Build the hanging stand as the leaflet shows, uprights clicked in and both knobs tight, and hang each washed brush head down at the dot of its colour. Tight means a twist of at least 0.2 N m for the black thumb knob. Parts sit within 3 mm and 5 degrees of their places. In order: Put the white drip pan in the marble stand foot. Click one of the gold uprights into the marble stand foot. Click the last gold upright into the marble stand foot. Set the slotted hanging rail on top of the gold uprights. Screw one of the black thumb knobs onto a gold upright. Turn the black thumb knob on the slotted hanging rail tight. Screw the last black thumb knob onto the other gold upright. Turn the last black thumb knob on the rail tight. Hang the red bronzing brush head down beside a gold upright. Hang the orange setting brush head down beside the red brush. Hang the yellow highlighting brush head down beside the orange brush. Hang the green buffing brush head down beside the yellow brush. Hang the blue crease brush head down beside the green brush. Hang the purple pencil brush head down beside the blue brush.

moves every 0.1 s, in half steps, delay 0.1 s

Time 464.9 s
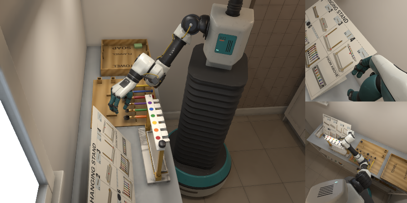C543 R475711457488598487423482439035t515522624i524571625m506572625r490541565l479539559e514720538

R434566556511524488500
R432568553511522488500
R432568547511520488500
R437566540511518488500
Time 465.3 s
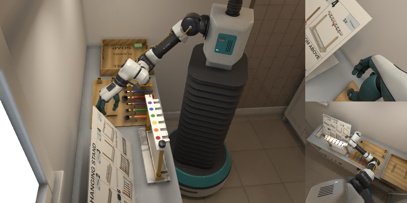C543 R460727469496600496412495452035t515522624i524571625m506572625r490541565l479539559e502713554

R454550529506512492500
R471530519505508496500
R488510508
R498500501
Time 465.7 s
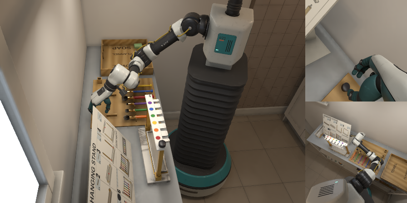C543 R453735474501600500409501458035t515522624i524571625m506572625r490541565l479539559e499710558

hold
hold
R501496502
R501496504
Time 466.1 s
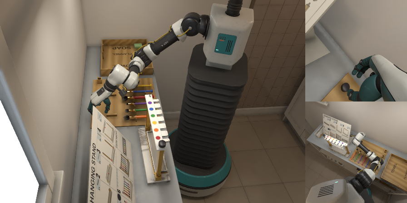C543 R453735474500600501409500458035t515522624i524571625m506572625r490541565l479539559e499710558

R498496507
R495496510498502501500
R496496508
R500496506
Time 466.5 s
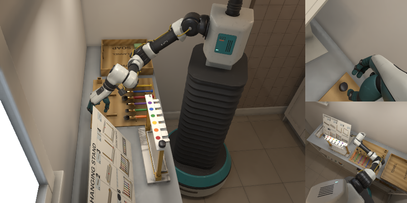C543 R451735475500600500409500459035t515522624i524571625m506572625r490541565l479539559e498708561

hold
R501496502
hold
hold
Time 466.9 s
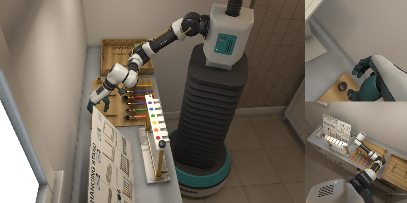C543 R451735476500600500409500459035t515522624i524571625m506572625r490541565l479539559e497707561

hold
hold
hold
R503496497
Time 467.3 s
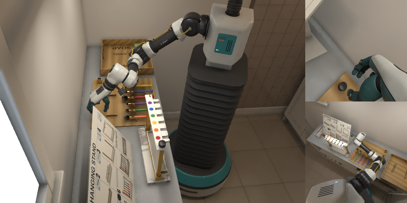C543 R451735476500600500409500459035t515522624i524571625m506572625r490541565l479539559e497707561

hold
R503496500
hold
hold
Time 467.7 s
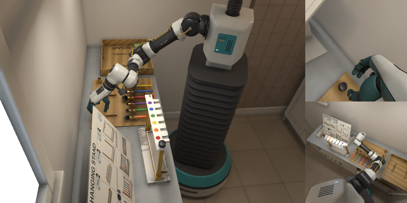C543 R451735476500600500409500459035t515522624i524571625m506572625r490541565l479539559e497708561

R501506502
R501518502
R503534500
R503546500
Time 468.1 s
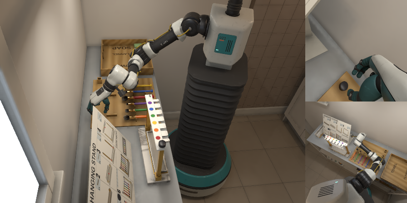C543 R451739476500600500409500459035t515522624i524571625m506572625r490541565l479539559e499710561

R503548500
R501542502500498500500
R501534502
R503526500
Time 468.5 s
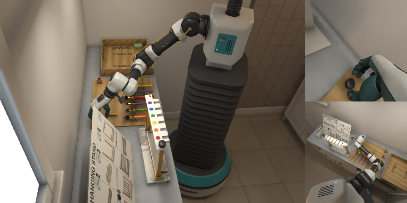C543 R451749476500600500409500458035t515522624i524571625m506572625r490541565l479539559e503714561

R503516500
R503510500
hold
hold
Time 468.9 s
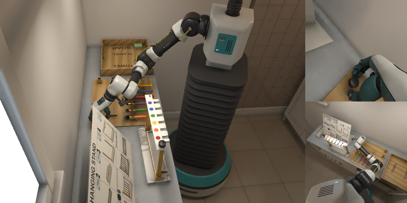C543 R451752476500600500409500458035t515522624i524571625m506572625r490541565l479539559e505716561

hold
R500496500t500502500
R500498500500502500500t501506500i500498500m500497500r500500499l500501499
Rt500504500i500496500m500496500r500499501l500500501
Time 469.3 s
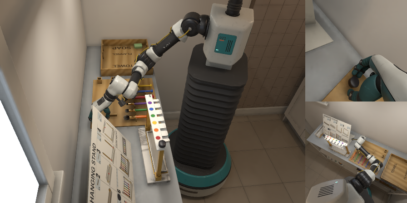C543 R451752476500600500409500458033t515524624i524571625m506572625r490541565l479539559e505716560

Rt500503500m500496500l500500501
R503496500t500503500i500496500m500496500
Ri500496500m500496500
Rt500503500i500496500m500496500
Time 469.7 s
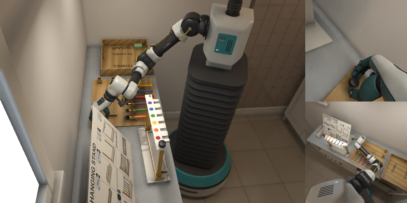C543 R451752476500600500409500459024t515527624i524566625m506566625r490540566l478539560e505716560

Rt500498500i500501500m500496500
Rt500502500i500499500m500499500
Rt500508498i499497499m500499499r500501498l501500498
Rt501511498i499496499m500498499r500500497
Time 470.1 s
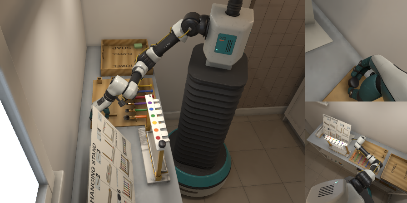C543 R451752476500600500409500459023t515527624i524565625m506565625r490540566l479539560e505716560

Rt500505499i500498499m500499499r500500497l501500497
R503488500t500505499i500497499m500498499r500500497l501500497
R503478500t500506499i499496499m500497499r500500497
R503456500t500507498m500496499r500500497l500500498
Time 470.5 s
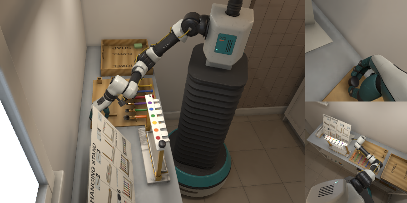C543 R451750476500600500409500459022t515528624i524566625m506565625r490540562l479539556e504715560

R504436499498498501500t501508498i499495499r500500497l500500498
R515420493497494500500m500496499l500500498
R527412485499488498500t501508498r500501497l500501498
R543412474498480501500t500509498i499494499m500495499l500501498
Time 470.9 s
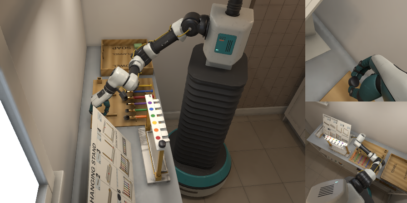C543 R454735474500600499411499454021t516529624i524565625m506565625r491540559l479539553e498708561

R557416465497472503500t500510497m500495498
R563420460496464501500t500511497r499501499l500501499
R563424457497460500500i499494498m500495498l500501499
R565426453498456501500t500512497r500501499
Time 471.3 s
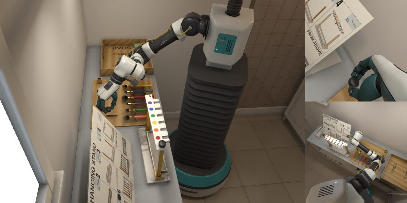C543 R466718466499600496425497434021t515529624i523565625m506564625r490541557l478541552e497707555

R567428449497450503500r500501499l500501499
R567430440497444503500
R564436433500442503500
R560444425501442502500
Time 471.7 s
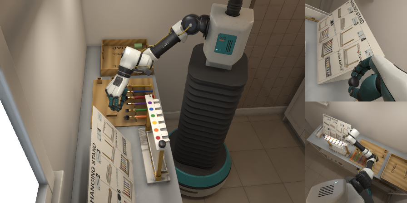C543 R480703453499600495458495409021t515529624i523565625m506565625r490542556l478542551e502709536

R553452421501444502500
R547454416501446502500
R544456413503450503500
R542458407503452503500
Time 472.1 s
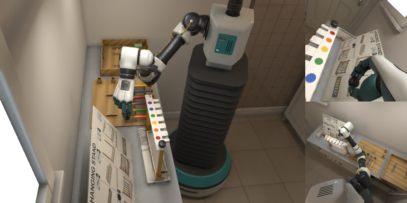C543 R490694434500600497497497400021t515529624i523565625m506565625r490542556l478542551e513703510

R542460404503456500500
R536460404503462500500
R531462410501468502500
R524472435498478501500
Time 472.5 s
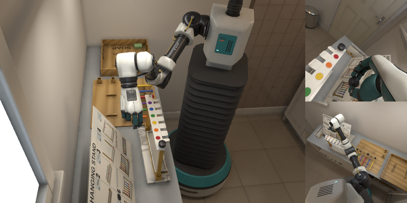C543 R498686413501600500527499404021t515529624i523565625m506565625r490542556l478542551e523685490

R516482460498486501500
R506490482
hold
R501498502
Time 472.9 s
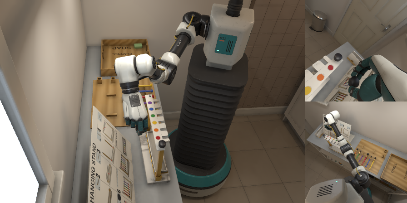C543 R500684408500600499534499406021t515529624i523565625m506565625r490542556l478542551e525678486

hold
hold
hold
B499502497
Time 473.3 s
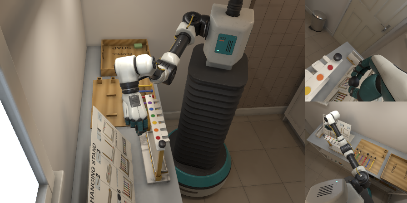C543 R500684407500600499533499406021t515529624i523565625m506565625r490542556l478542551e526678486

B494508490
B488518479
B483527468
B478534460
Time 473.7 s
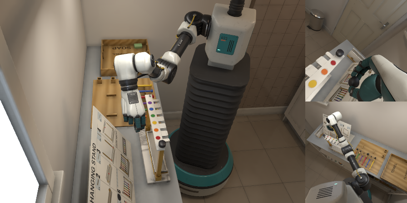C543 R499685417500600499527499404021t515529624i523565625m506565625r490542556l478542551e530679493

B474540453
B472544447
B472545446
B472545446
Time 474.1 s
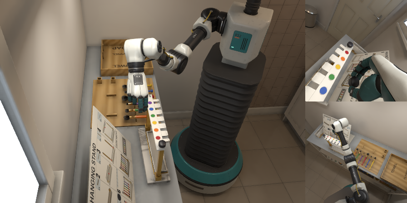C543 R502684442500600499512499401021t515529624i523565625m506565625r490542556l478542551e544678512

B473543449
B475539454
B479533461
B484525470
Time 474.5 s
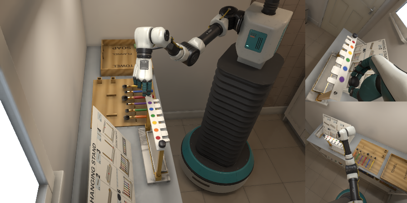C543 R508684463500600499498499400021t515529624i523565625m506565625r490542556l478542551e558678527

B489516480
B495507491
hold
hold
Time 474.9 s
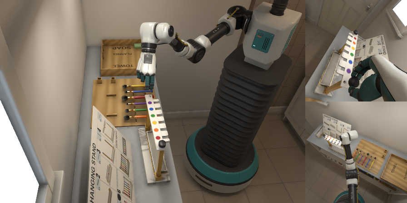C543 R509684469500600499494499400021t515529624i523565625m506565625r490542556l478542551e562678531

hold
hold
hold
hold
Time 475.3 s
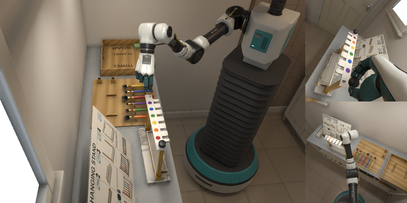C543 R509684468500600499494499400021t515529624i523565625m506565625r490542556l478542551e562679531

Rt501512497i500494499m499494498r500501499
hold
hold
R506504496
